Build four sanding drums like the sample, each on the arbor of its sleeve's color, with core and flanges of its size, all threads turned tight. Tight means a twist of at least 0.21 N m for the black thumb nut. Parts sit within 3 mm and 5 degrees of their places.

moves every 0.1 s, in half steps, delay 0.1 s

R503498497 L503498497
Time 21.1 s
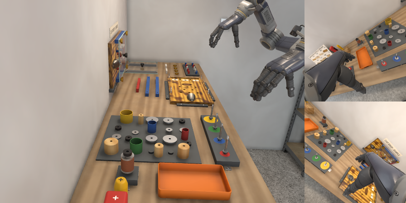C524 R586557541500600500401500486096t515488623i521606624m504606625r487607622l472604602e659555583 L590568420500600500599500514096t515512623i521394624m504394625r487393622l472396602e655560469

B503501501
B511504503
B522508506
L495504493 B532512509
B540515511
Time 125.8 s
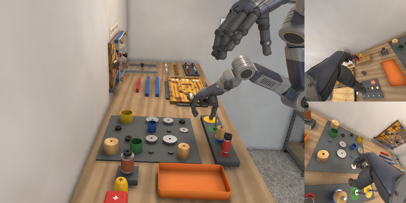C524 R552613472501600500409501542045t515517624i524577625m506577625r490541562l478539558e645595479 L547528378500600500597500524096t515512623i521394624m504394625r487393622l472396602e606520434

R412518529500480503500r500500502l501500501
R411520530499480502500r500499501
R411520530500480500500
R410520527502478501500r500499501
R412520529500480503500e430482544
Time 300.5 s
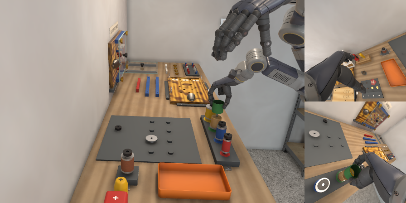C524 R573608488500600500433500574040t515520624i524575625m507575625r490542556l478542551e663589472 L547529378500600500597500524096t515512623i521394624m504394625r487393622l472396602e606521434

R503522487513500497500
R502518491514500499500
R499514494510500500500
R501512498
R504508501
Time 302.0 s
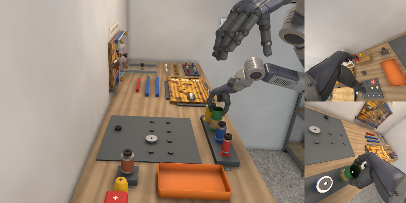C524 R573616488500600499432501574040t515519624i524575625m507575625r490542556l478542551e667587471 L548528378500600500597500524096t515512623i521394624m504394625r487393622l472396602e606521434

R503524500
R503526500
R503526497
R501522498
R503518500
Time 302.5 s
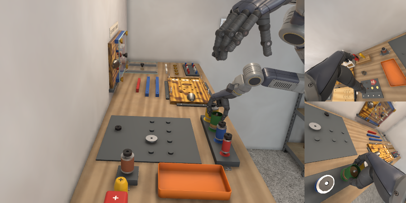C524 R573622488500600498433502574040t515520624i524575625m507575625r490542556l478542551e669585470 L548528378500600500597500524096t515512623i521394624m504394625r487393622l472396602e606521434

hold
hold
R501500498
hold
Rt501509499i500495500m500497500r500501500
Rt500503500i500498500m500499500
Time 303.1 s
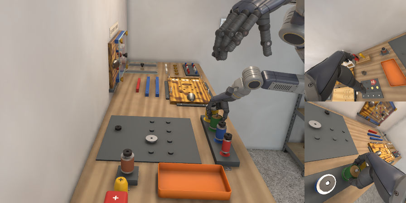C524 R573625488500600498433502574040t515520624i524575625m507575625r490542556l478542551e669585470 L548528378500600500597500524096t515512623i521394624m504394625r487393622l472396602e606521434

R503498500t500499500i500501500m500501500r500499500
R503496500t500498500i500502500m500502500r500499500
R503492500t500497500i500503500m500503500
R501474498500498500500t500496500i500504500m500504500
R497452497500496500500t500493500i500506500m500506500r500500503l500498504
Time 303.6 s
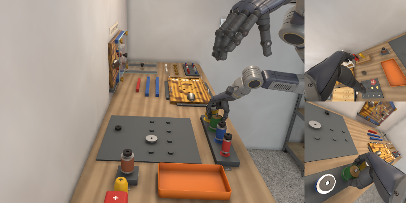C524 R573624488500600498432502574047t515516624i524578626m507578625r490542556l478542551e669585470 L547528378500600500597500524096t515512623i521394624m504394625r487393622l472396602e606521434

R475442493500484500500r500499504l500499503
R449446484500472500500r500499507l501498506
R425468478500466500500l501500503
R412492475500466500500r500499504l500500503
R406504472502466501500r500500502l500500502
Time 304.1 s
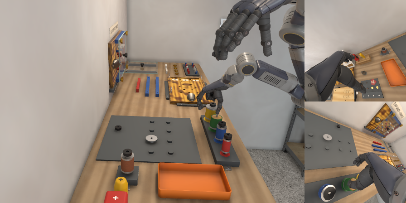C524 R560612484501600498418502558058t515510624i524584626m507583625r490541563l479540557e655592475 L548528378500600500597500524096t515512623i521394624m504394625r487393622l472396602e606521434

R406510472502466501500r500500502
R409518472500466503500
R409522472500466503500l500500501
R409524472500466503500
R409524472499466502500
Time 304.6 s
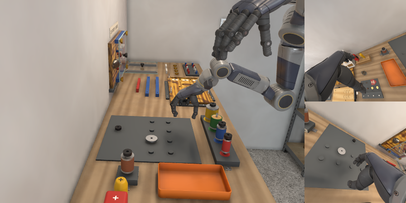C524 R534617477501600500404501528058t515510624i524584626m507584625r490540566l478540559e632596483 L548528378500600500597500524096t515512623i521394624m504394625r487393622l472396602e607521434

R409524472499466502500l501499501
R411524473500468503500e422482529
R419522475500470503500
R431520480500474503500
R451514484499482502500
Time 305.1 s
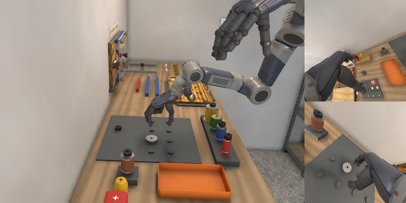C524 R510623470501600500400501498058t515510624i524584626m507584625r490540566l479539560e610592490 L547528378500600500597500524096t515512623i521394624m504394625r487393622l472396602e607521434

R472508490499488502500
R489504494
hold
hold
hold
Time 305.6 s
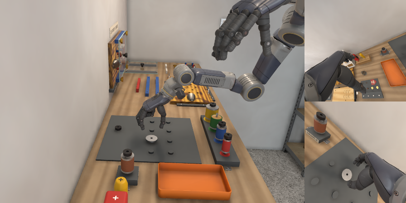C524 R504625468500600500400500490058t515510624i524584626m507584625r490540566l479539560e603590491 L548528378500600500597500524096t515512623i521394624m504394625r487393622l472396602e607521434

hold
hold
R503518500t500503500m500499500
R503538500t500507500i500497500m500497500r500500499l500501498
R501552498t500502500i500499500m500499500r500499500l500501500
R501556498t500498500r500500501
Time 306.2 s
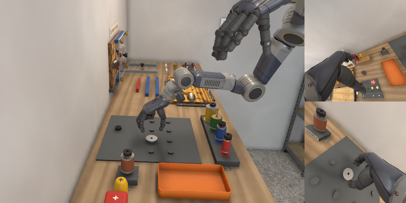C524 R504630468501600500400500491055t515513624i524583626m507583625r490540566l479539559e604590491 L547528378500600500597500524096t515512623i521394624m504394625r487393622l472396602e607521434

R503542500r500500501l500500501
R504524498t500498500
R504510498
hold
hold
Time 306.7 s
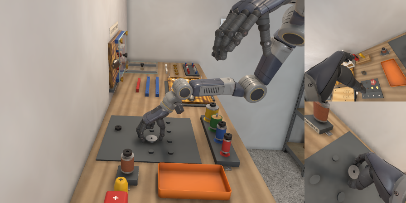C524 R504639468500600500400500491056t515511624i524582626m507582625r490540566l479540560e606591490 L547528378500600500597500524096t515512623i521394624m504394625r487393622l472396602e607521434

R501496498t500504500i500496500m500496500
Rt500505500i500495500m500495500
Rt500505500i500495500m500495500
Rt500504500i500495500m500495500
Rt500504500i500495500m500495500
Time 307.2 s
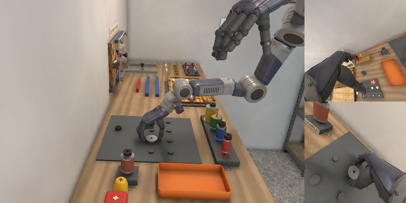C524 R503639468500600500400500491046t515516624i524577626m507577625r490540566l479540560e605591490 L547528378500600500597500524096t515512623i521394624m504394625r487393622l472396602e607521434

Rt500504500
Rt500503500m500499500r500500499
Rt500506499i499497499m500498499r500500497l500500498
hold
Rt501507499i500496499m500496499r500500497l501500497
R503496500r500500497
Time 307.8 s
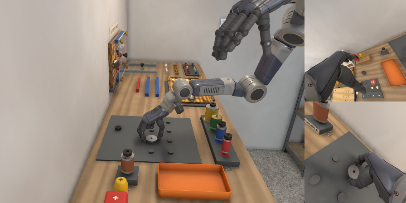C524 R504639468500600500400500491041t515518624i523574625m507574625r490540564l478540558e605591490 L547528378500600500597500524096t515512623i521394624m504394625r487393622l472396602e607521434

R503490500r500500497l501500498
R503482500t500507499r500500497l500500498
R501464498
R504444498r500501498l500501498
R513420500500510500500
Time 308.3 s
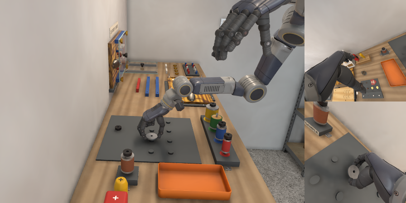C524 R504635468500600500400500491040t515518624i524574625m507574625r490540560l479540555e605590490 L547528378500600500597500524096t515512623i521394624m504394625r487393622l472396602e607521434

R528408507500520500500
R554418513500524500500r499501499l500500499
R580440519500528500500
R596466524501530498500
R604486528501530498500
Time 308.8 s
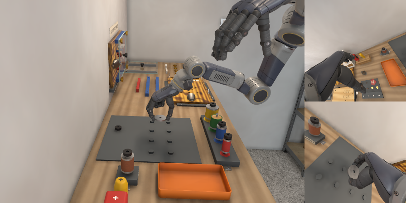C524 R514615471499600499400499508040t515518624i524574625m507574625r490541558l478541553e611593489 L547529378500600500597500524096t515512623i521394624m504394625r487393622l472396602e607521434

R607498531501530498500
R607502531501530498500
R607502528501528498500
R607500528501528498500
R607500528500530500500
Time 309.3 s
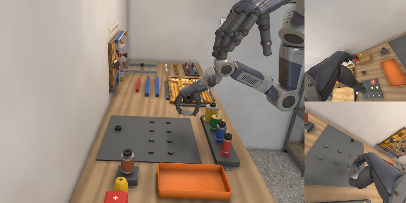C524 R542614479500600500406500535040t515518624i524574625m507574625r490541558l478541553e637596481 L547528378500600500597500524096t515512623i521394624m504394625r487393622l472396602e607521434

R605502529500530500500e605472454
R595502526501526498500
R582500520501522498500
R560500515501516498500
R538500510500510500500
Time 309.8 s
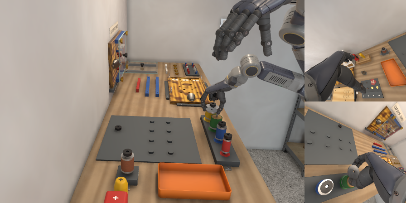C524 R568614487499600500418500557040t515518624i524574625m507574625r490541558l478541553e664588470 L548528378500600500597500524096t515512623i521394624m504394625r487393622l472396602e606521434

R517500504e516492503
R507500501e501500508
R503500500501500498500e496502505
hold
hold
